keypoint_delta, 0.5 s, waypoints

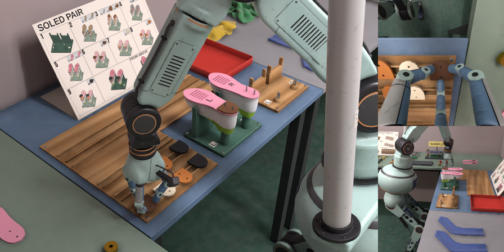R -97 823 789, 0 100 0, -94 0 -33, 32, tips 0 -23 147, 22 13 148, -21 12 148. Base. Camera 849, 0 61 79, 100 -1 0

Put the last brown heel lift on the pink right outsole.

R504485504486499496513499506t500505498i491495496m509496496 B499500500
